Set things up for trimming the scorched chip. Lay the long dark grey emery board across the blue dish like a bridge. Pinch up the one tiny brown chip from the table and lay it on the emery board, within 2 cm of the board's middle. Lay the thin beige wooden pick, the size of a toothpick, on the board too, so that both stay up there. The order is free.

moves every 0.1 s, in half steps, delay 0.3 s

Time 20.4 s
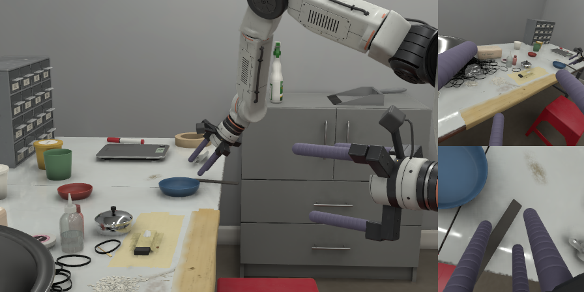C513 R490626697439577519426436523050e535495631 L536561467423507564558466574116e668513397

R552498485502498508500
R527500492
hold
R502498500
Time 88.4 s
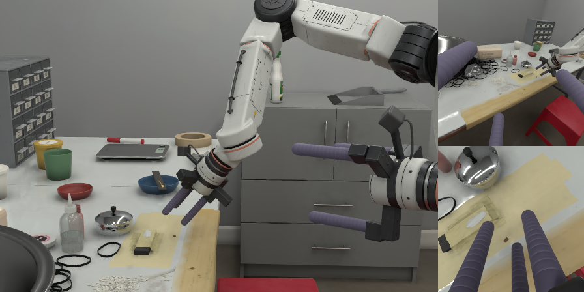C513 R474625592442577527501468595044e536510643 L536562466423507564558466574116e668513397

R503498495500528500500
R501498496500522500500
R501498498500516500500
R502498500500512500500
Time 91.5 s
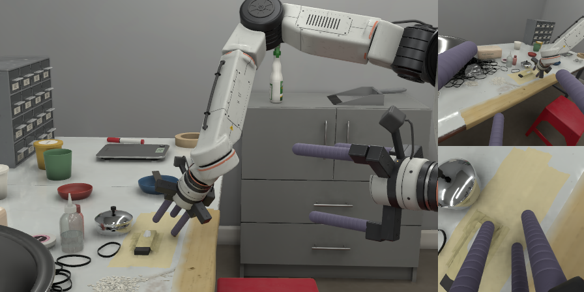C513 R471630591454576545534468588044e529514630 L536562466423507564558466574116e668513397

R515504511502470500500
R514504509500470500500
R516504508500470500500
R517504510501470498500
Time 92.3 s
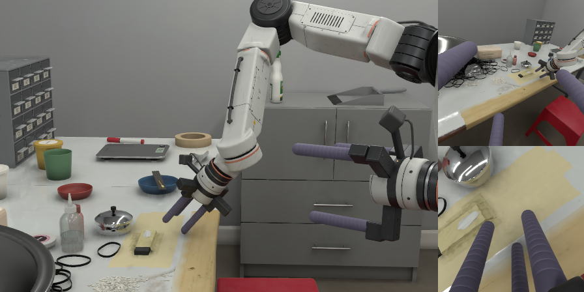C513 R475630593440577524497468595044e537513646 L536562466423507564558466574116e668513397

R518504508500470500500
R518504508501470498500
R518504508501470498500e542514546
R520502507500470500500e546518545
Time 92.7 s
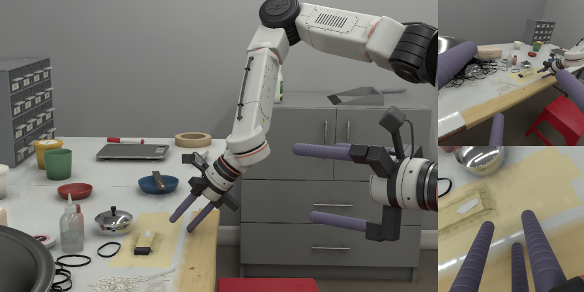C513 R478630594436576508473468591044e547516659 L536562466423507564558466574116e668513397

R518502508500474500500e545528541
R516504506502478500500
R515504505502480500500e523502519
R517504504500478500500e512478505
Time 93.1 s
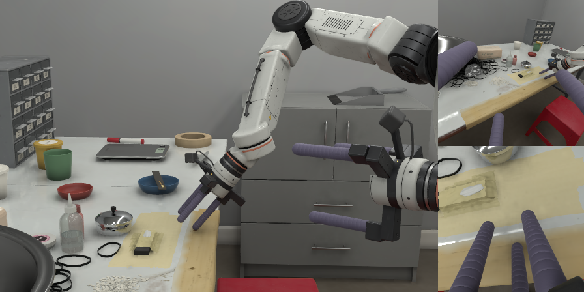C513 R482630595436576493453468583044e557521670 L536562466423507564558466574116e668513397

R520504506500474500500e503458495
R523504509501472498500
R523504511501472498500
R523504511502472500500e500460490
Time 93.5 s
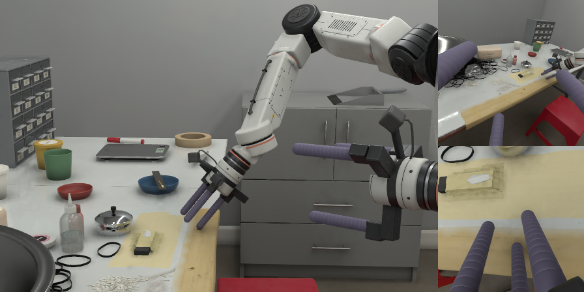C513 R484630595437576482440468574044e561517672 L536562466423507564558466574116e668513397

R523504509502470500500e497462488
R525504508501470498500e502472493
R525504510500470498500e508484500
R525504510500472498500e512494505
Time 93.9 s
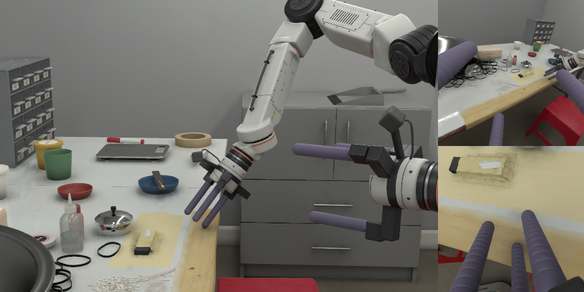C513 R488630597443576470426467559044e562508670 L536561467423507564558466574116e668513397

R523504509502474500500e513500509
R518504506502480500500e510504508
R514504505501488498500e502502501
R511504504500494498500
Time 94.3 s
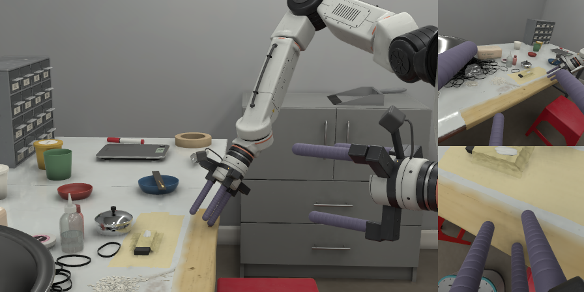C513 R492630598451576458415468541044e565505672 L536561466423507564558466574116e668513397

hold
hold
hold
R505500503
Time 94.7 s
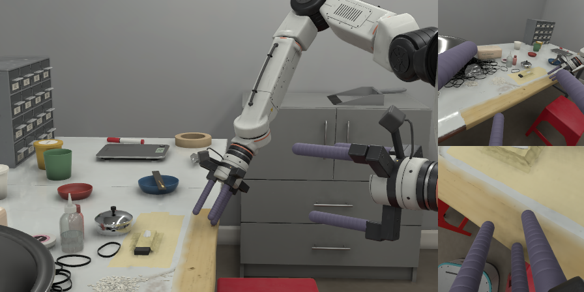C513 R494630598455576454412468534044e566506673 L536561466423507564558466574116e668513397

R505498503
R505492503e494484491
R507486504e493474487
R507482504e495472487
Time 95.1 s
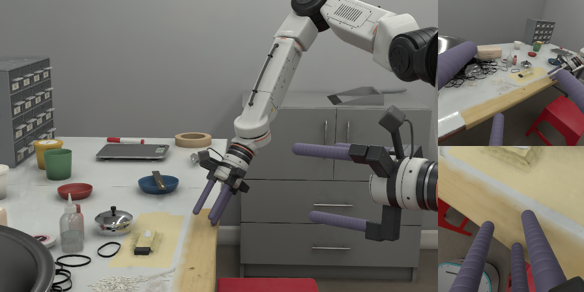C513 R494630598455576454411468534044e567506673 L536562467423507564558466574116e668513397

R507480504e497474486
R508482506e499474488
R508484506e500476490
R508484506e497476486
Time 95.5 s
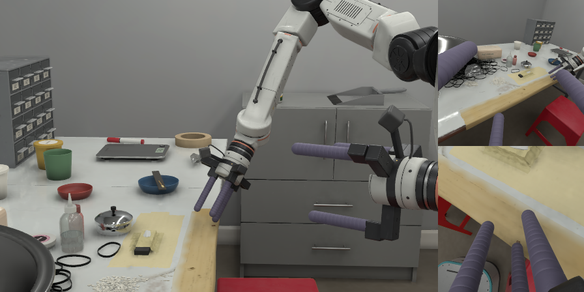C513 R495627599455577454411468534044e566500670 L536562467423507564558466574116e668513397

R508484506e497476486
Re498488492
hold
hold
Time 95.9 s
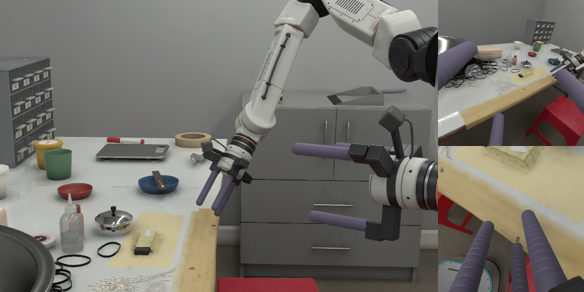C513 R496624601455577454411468534044e566494668 L536561467423507564558466574116e668513397

hold
R497506497
R494514493
R489522490
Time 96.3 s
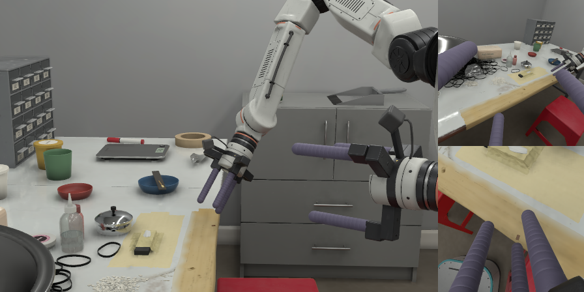C513 R496624601455577454411468534044e566494667 L536561467423507564558466574116e668513397

R487524489
R492516494
R500506498
R502504500
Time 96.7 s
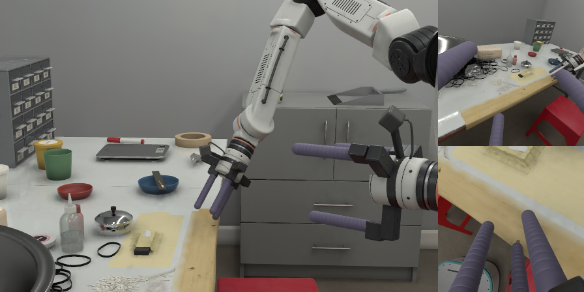C513 R494628599455577454411469534044e562496666 L536562467423507563558466574116e668513397

R502506500
hold
hold
hold
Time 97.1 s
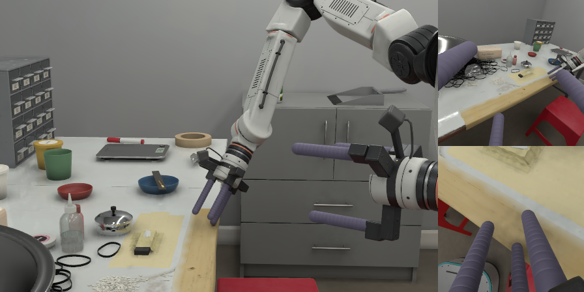C513 R493630598455577454411468534044e560498665 L536561467423507564558466574116e668513397

hold
R502502500500502500500
R503502497500506500500
R502502493500510500500
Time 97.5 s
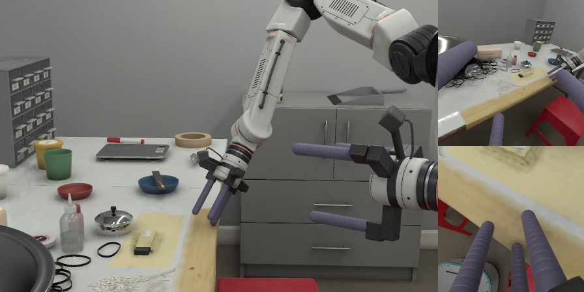C513 R493630598455577454411468534044e559498665 L536562466423507564558466574116e668513397

R504502489500516500500
R503502485500520500500
R500502484500522500500
R501502485498522500500
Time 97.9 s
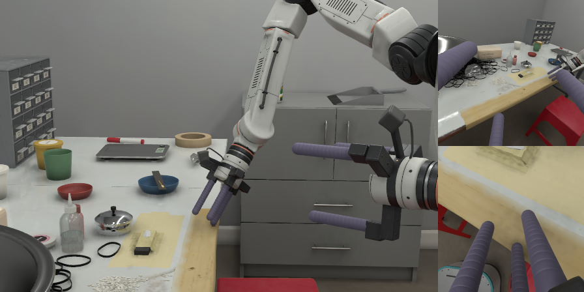C513 R493630598452577457414468539044e556495660 L536561467423507564558466574116e668513397

R502502489498518500500
R502502491500512500500
R501502494500508500500
R501502496498504500500
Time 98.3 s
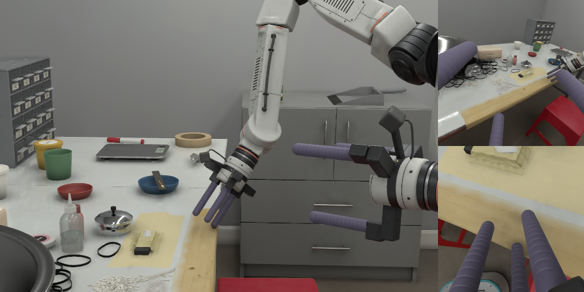C513 R493630595446577466422468554044e546489645 L536562466423507564558466574116e668514397

hold
hold
R502500500
R502494501
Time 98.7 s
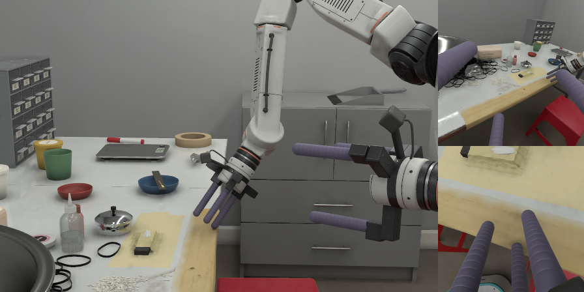C513 R493630594444577469424468556044e545488642 L536561466423507564558466574116e668513397

R507484504
R512472507
R517468510
R519472510
